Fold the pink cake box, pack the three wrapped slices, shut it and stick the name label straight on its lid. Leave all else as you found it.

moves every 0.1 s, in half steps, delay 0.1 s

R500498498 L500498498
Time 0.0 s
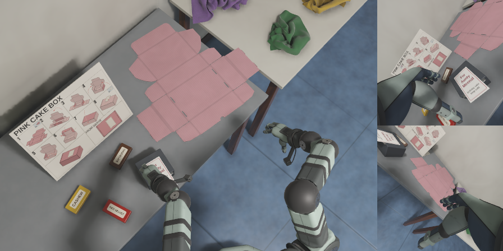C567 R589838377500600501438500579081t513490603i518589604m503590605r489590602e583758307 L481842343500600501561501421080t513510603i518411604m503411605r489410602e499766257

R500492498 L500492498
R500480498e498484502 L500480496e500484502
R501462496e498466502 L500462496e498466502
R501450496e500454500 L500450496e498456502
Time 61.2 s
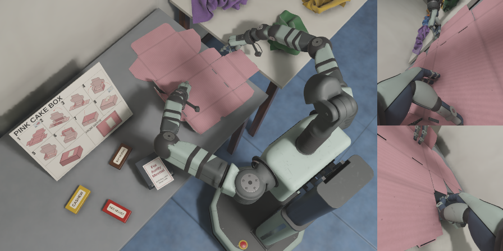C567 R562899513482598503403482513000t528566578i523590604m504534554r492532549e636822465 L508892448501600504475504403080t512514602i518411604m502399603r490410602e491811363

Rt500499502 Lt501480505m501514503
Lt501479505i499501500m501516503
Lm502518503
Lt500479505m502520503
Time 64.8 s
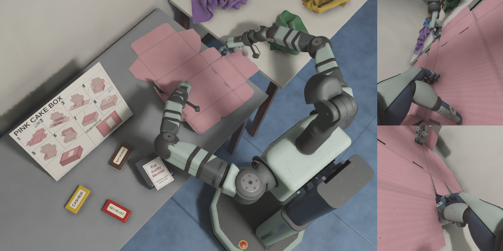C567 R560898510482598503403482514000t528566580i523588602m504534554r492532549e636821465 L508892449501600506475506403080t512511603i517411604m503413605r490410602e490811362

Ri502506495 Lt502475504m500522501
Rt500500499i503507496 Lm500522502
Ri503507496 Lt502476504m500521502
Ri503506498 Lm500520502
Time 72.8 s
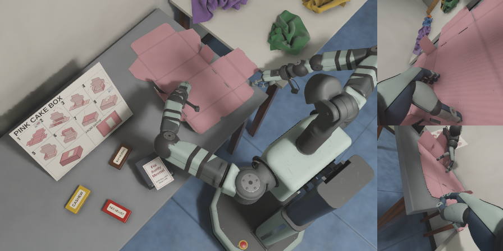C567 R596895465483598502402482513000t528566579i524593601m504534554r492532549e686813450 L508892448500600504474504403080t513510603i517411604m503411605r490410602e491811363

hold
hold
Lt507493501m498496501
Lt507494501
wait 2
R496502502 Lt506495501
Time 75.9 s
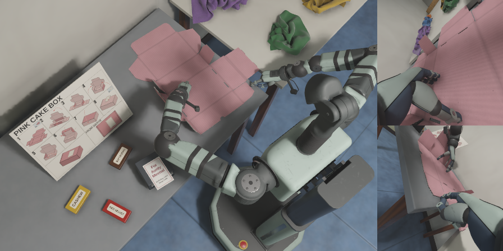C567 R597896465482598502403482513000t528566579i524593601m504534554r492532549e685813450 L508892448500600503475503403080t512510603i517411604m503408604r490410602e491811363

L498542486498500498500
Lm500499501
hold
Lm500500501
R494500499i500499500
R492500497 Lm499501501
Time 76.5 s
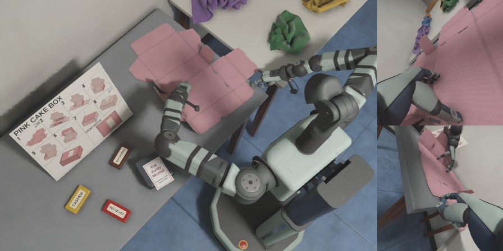C567 R596896465482598502403482513000t528566579i524592602m504534554r492532549e685813450 L508892448500600503475503403080t513510603i517411604m503408605r490410602e491811363

R489500495
R491502495 Lm500502501
R491502495i501500500
R489502495i501500500 Lm500503502
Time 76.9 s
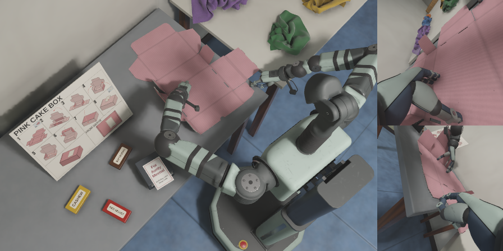C567 R595896464482598502403482514000t528566579i523591602m504534554r492532549e684813451 L508892448500600504475503403080t513511603i517411604m503408604r490410602e491811363

R498502502
R502502504i502500500 Lm500504502
hold
Lm499505502
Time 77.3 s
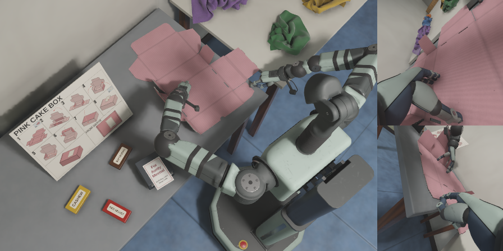C567 R595896464482598502403482513000t528566579i525593602m504534554r492532549e684813451 L508892448500600504475504403080t513511602i517411604m503408605r490410602e491811363

Ri500499501
hold
Lm500506502
R496502499
R494502499i499499501
R492502497 Lt503495501m500507502
R491502495i499500500
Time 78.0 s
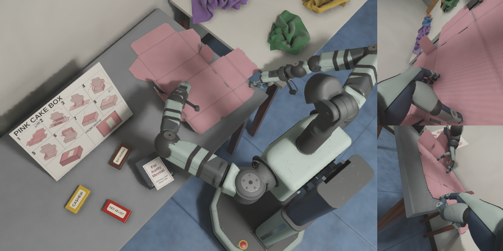C567 R595896464482598502403482513000t528566579i524592603m504534554r492532549e684813451 L508892448500600504475504403080t513511602i517411604m503408605r490410602e491811363

R498502500i499497501
Lm500508502
Ri500499500
hold
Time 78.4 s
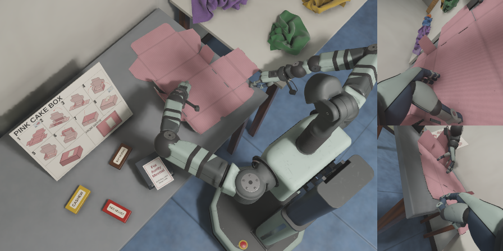C567 R595896464482598502403482513000t528566579i524593601m504534554r492532549e684813451 L508892449500600504475504403080t513512602i517411604m503409605r490410602e491811363

Ri500499500 Lm500509502
Ri500499500
Ri500498500 L500544484
Lm500509502
R496500499 Lm500509502
R494500497i500498501 Lm500510502
R492500497i500497501
R491500495 Lm500510503
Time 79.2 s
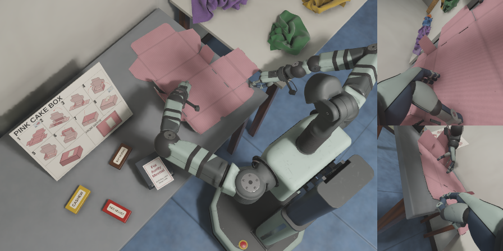C567 R594896464482598502403482514000t528566579i524591602m504534554r492532549e684813451 L508892449500600504475504403080t513512602i517411604m503409605r490410602e491811363

R491502495
R491502495
R494502497i500499501
R498500500 Lm500511502
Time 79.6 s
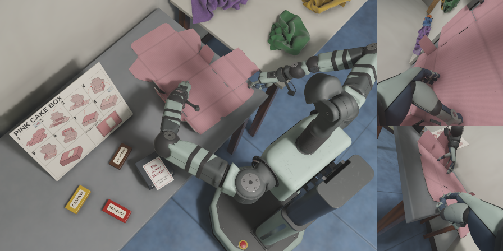C567 R593896463482598502403482513000t528566579i524590602m504534554r492532549e683813452 L508892449500600505475505403080t513512602i517411604m503409605r490410602e491811363

R500502502
Ri501501500
Ri501502500
hold
Ri500501499
Ri500501499
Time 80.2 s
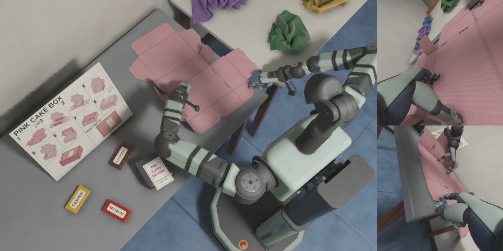C567 R594896463482598502403482513000t528566579i524592602m504534554r492532549e683813452 L508892449500600505475505403080t513512602i517411604m503410605r490410602e491811363

R498498502 Lm500511502
R502492504
R511492511i500499500 Lm501512502
R522496517
R527502523
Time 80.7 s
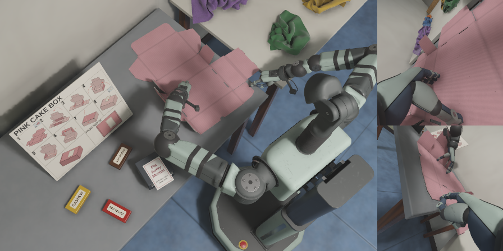C567 R596894465483598502402482513000t528566579i524592602m504534554r492532549e686812450 L508892449500600505475505403080t513512602i517411604m503410605r490410602e491811363

R523504519
R512504513
hold
R498500500
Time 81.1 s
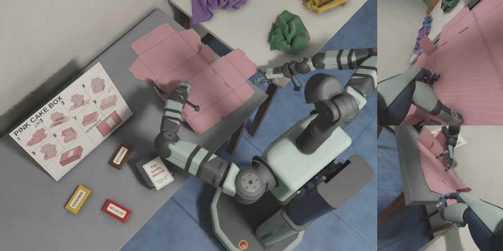C567 R600895468483598502402482513000t528566579i524592602m504534554r492532549e687812448 L508892449500600505475505403080t513512602i517411604m504410605r490410602e491811363

hold
Lm500513502
R498504500
R498508500
R498510500
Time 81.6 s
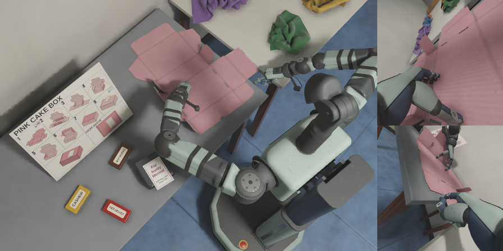C567 R600896468483598502402482513000t528566579i524592602m504534554r492532549e687812449 L508892449500600505475505403080t513512602i517411604m503410605r490410602e491811363

R496510500 Lm500513503
R496512500
R498500500
Ri499499501
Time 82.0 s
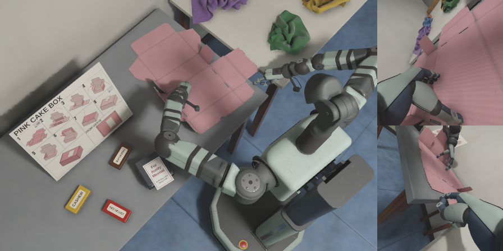C567 R600897468482598502403482513000t528566579i525593601m504534554r492532549e687813449 L508892449500600505475505403080t513512602i517411604m503410605r490410602e491811363

hold
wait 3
Ri500498501 Lm501514502
R496500499
R494500497
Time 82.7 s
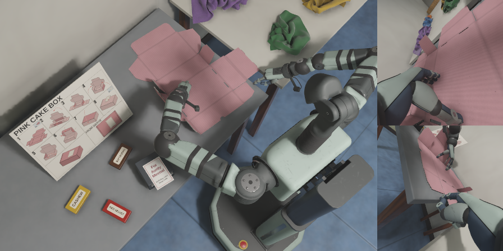C567 R600896468482598502403482513000t528566579i524592602m504534554r492532549e687813449 L508892449500600505475505403080t513512602i517411604m503410605r490410602e491811363

R491500495i500499500
R489500493
R489502493
R489502495
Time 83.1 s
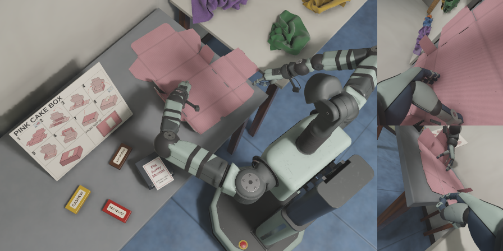C567 R598896466482598502402482513000t528566579i524591602m504534554r492532549e686813450 L508892449500600505475505403080t513512602i517411604m503410605r490410602e491811363

R489500495
R489500495
R489502495i500501500
R491502493 Lm500514501
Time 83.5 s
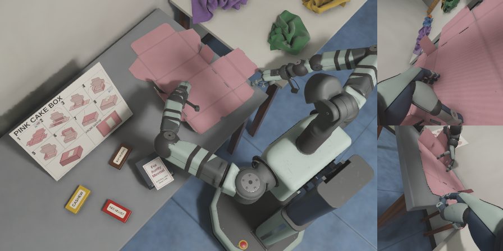C567 R597896466482598502402482513000t528566579i524592602m504534554r492532549e685813450 L508892449500600505475505403080t513512602i517411604m504410605r490410602e491811363

R491500493
R489500493
R498500500i501500500
hold
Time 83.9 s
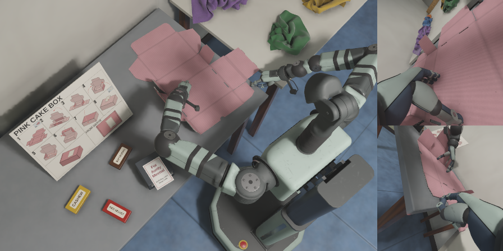C567 R596896465482598502403482514000t528566579i523591603m504534554r492532549e685813451 L508892449500600505475504403080t513513602i517411604m503410604r490410602e491811363

Ri502501499 Lm501514502
Ri501501499
Ri501500499 Lm501514503
hold
Ri501500500
Ri501501500
hold
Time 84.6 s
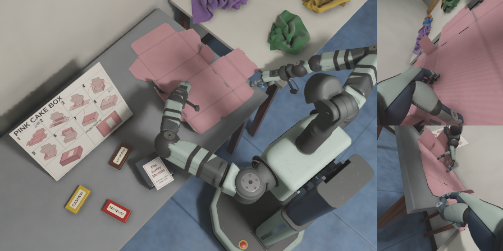C567 R596896465483598502402482513000t528566579i525592602m504534554r492532549e685813451 L508892449500600505475505403080t513513602i517411604m504410605r490410602e491811363

R496502499i500500501
R491502495
R489500493i500501500
R491498495i501501499 Lm500515503
R494496497i502502499
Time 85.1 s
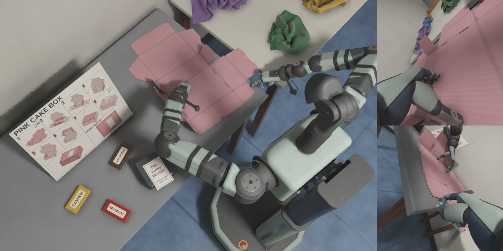C567 R596896464482598502403482514000t528566579i522589603m504534554r492532549e684813451 L508892449500600505475505403080t513513602i517411604m503410605r490410602e491811363

R494488497
R493482495i503505498
R491476495i504505498
R491472493
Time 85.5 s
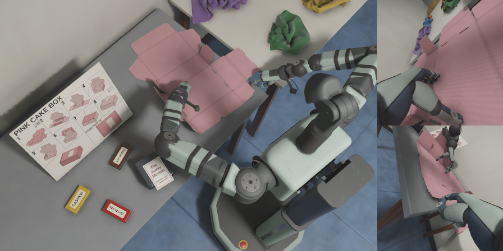C567 R595893464483598502403483514000t528566579i522589603m504534554r492532549e685812450 L508892449500600505475505403080t513513602i517411604m503410605r490410602e491811363

R487468492i505506498
R484468488i505507497
R482470486
R480474486i506508497
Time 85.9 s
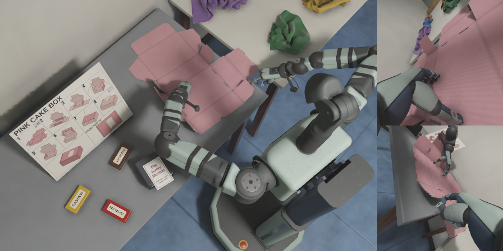C567 R593886463482598503403482514000t528566579i522589603m504534554r492532549e687810449 L508892449500600505475505403080t513513602i517411604m503410605r490410602e491811363

R480482486i506508497
R489488491i506508497 Lm501514502
R502496502i506508496
R514512514i505506497 L498546482
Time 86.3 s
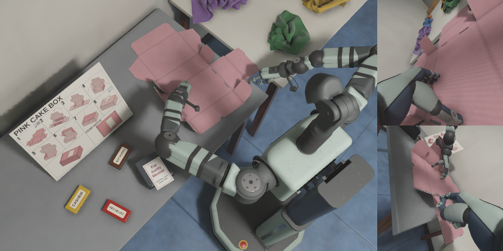C567 R592883461482598502403482514000t528566579i527596600m504534554r492532549e687810449 L508892449500600505475505403080t513513602i517411604m503410605r490410602e491811363

R527538523i500500499
R527558523i496495502
R516564514
R502552504i497496502 Lm500514501
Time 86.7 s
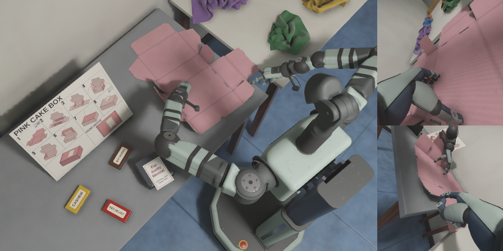C567 R597893466483598502402482513000t528566579i526594601m504534554r492532549e686812449 L508892449500600505475505403080t513513602i517411604m504410605r490410602e491811363

R492528497
R487508494
R487500492
R487496492
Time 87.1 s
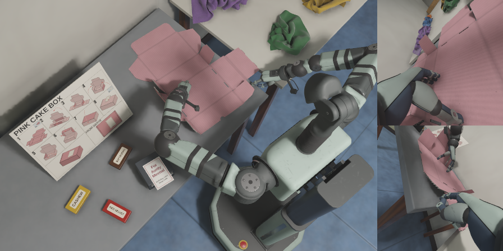C567 R596896465483598502402482513000t528566579i525593602m504534554r492532549e684812451 L508892449500600505475505403080t513513602i517411604m504410605r490410602e491811363

R489490493
R489482493
R489474493 Lm500514503
R485470490
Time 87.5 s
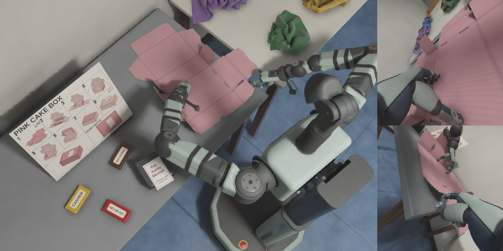C567 R594893463483598502402482514000t528566579i524592602m504534554r492532549e684811451 L508892449500600505475504403080t513513602i517411604m504410605r490410602e491811363

R482470488
R480470486
R476472485
R474474483
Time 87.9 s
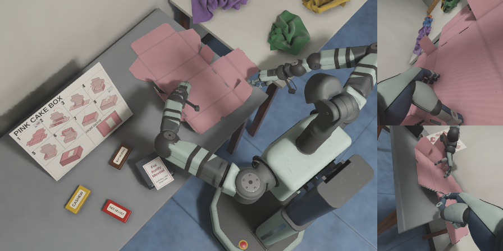C567 R590887460483598502403482514000t528566579i524592602m504534554r492532549e684810451 L508892449500600505475505403080t513513602i517411604m504410605r490410602e491811363

R469478480
R465484478
R460492473i500501500
R460500471
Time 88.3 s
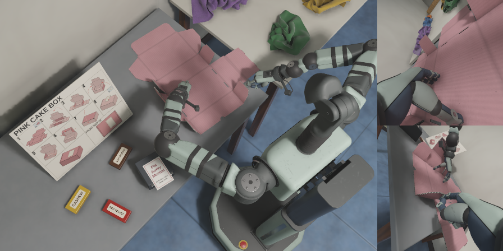C567 R584883455483598502403482514000t528566579i524592602m504534554r492532549e679809455 L508892449500600505475505403080t513513602i517411604m504410605r490410602e491811363

R460502471e465504523 Lm499515503
R463506474i500501499
R465510476i501502499
R467514478
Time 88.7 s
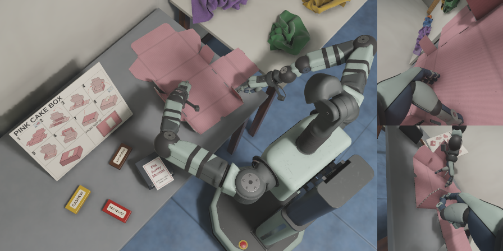C567 R576884450483598502403482514000t528566579i523592602m504534554r492532549e671809459 L508892449500600505474505403080t513513602i517411604m503410605r490410602e491811363

R471516481
R478516487
R485516490
R498498500 Lm500514502
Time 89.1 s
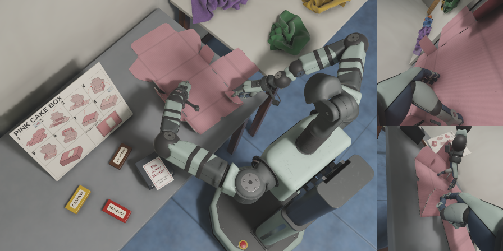C567 R572887446483598502403482514000t528566579i524593602m504534554r492532549e665811462 L508892449500600505474505403080t513513602i517411604m503410606r490410602e491811363

R520468514
R536446528i501500500
R542440533500502500500
R543450541498508498500i500499500
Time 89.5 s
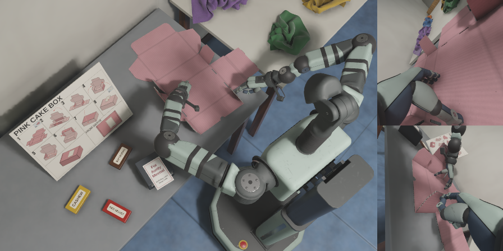C567 R579878451482598502403482514000t528566579i525593602m504534554r492532549e675807457 L508892449500600505474505403080t513513602i517411604m503410605r490410602e491811363

R542470549494516497500
R540488560490524497500
R538498566488530498500
R539504568488534498500
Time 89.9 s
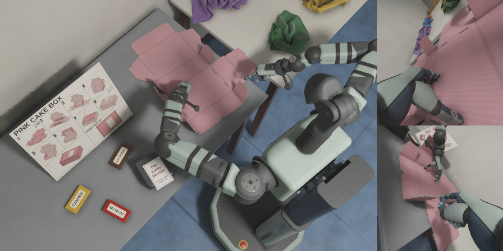C567 R588874463483599498406485530000t528566579i524592602m504534554r492532549e685806451 L508892449500600505474505403080t513513602i517411604m503410605r490410602e491811363

R539506570488536498500
R539506572488536498500
R539508572486534498500 Lm500514501
R534512574488532498500
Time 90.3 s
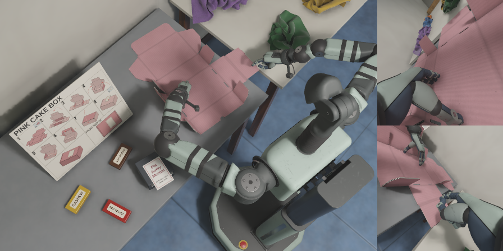C567 R597875478483598493417490555000t528566579i524592602m504534554r492532549e688807448 L508892449500600505474505403080t513513602i517411604m503410605r490410602e491811363

R526520575490528497500
R509530573492520499500
R491542572496510499500e458500536 Lm500514502
R484550563e454506536
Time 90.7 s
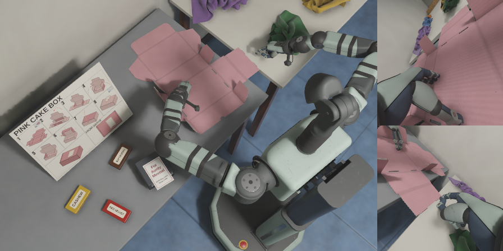C567 R600881493483598489426494567000t528566579i524592602m504534554r492532549e682807453 L508892449500600505474504403080t513513602i517411604m503410605r490410602e491811363

R485554542
R491554521
R493554509500502500500 Lm500514503
R496542500
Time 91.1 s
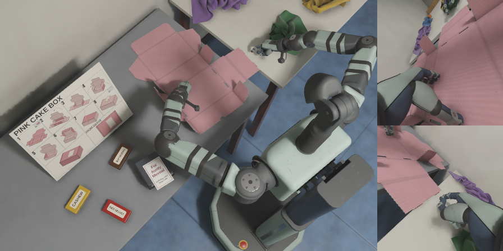C567 R597892499483598489426495567000t528566579i524592602m504534554r492532549e675809457 L508892449500600505474505403080t513513602i517411604m503410605r490410602e491811363

R498522498
hold
hold
hold
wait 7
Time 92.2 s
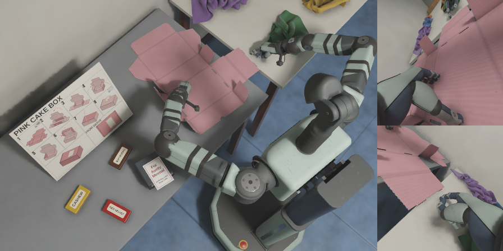C567 R598895499483598490426495567000t528566579i524592602m504534554r492532549e674810458 L508892449500600505474505403080t513513602i517411604m503410606r490410602e491811363

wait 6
Lm500514503
hold
hold
R498500500
hold
hold
hold
Lm500514502
hold
hold
hold
hold
hold
R498504498
R498508498
R498510500
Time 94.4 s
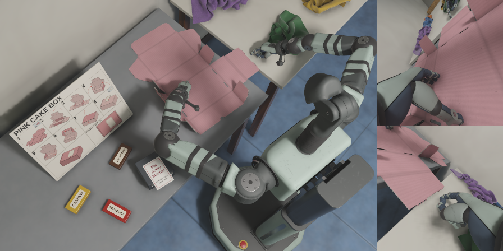C567 R598895499483598490426494567000t528566579i525593601m504534554r492532549e674810458 L508892449500600505474505403080t513513602i517411604m503410605r490410602e491811363

R498500500 Lm500513502
Ri499499501
hold
hold
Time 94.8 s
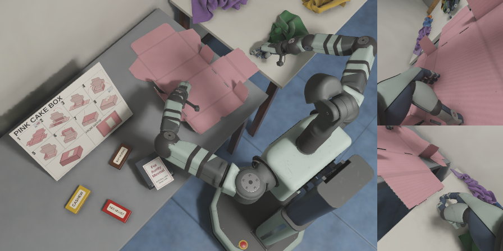C567 R598895499483598490426494567000t528566579i524593602m504534554r492532549e674810458 L508892449500600505474505403080t513513602i517411604m503410605r490410602e491811363

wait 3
R496500499
R494498497 Lm500513501
R492498497
R489500495
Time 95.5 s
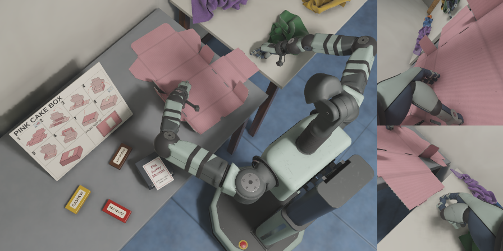C567 R597895499483598490426495567000t528566579i524592602m504534554r492532549e674810458 L508892449500600505475505403080t513513602i517411604m503410605r490410602e491811363

R489500493
R489500493 Lm500513502
R491500493i500500499
R491500495 Lm500513503
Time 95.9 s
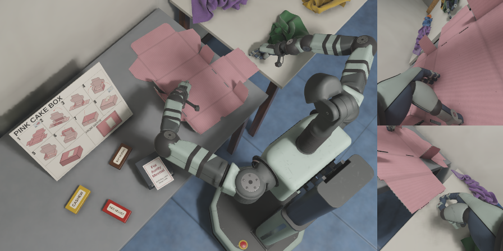C567 R595895497483598490426495567000t528566579i524592602m504534554r492532549e673810458 L508892449500600504475504403080t513513602i517411604m503410604r490410602e491811363

R491500495
R489500495i500501500
R489500495
R489502493
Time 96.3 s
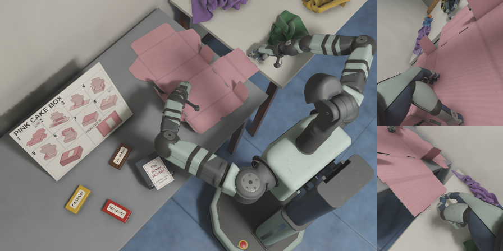C567 R594895496483598490426495567000t528566579i524593602m504534554r492532549e672810458 L508892449500600505475505403080t513513602i517411604m503410605r490410602e491811363

R489502493
R489502493
R489502493i501499501
R500500500
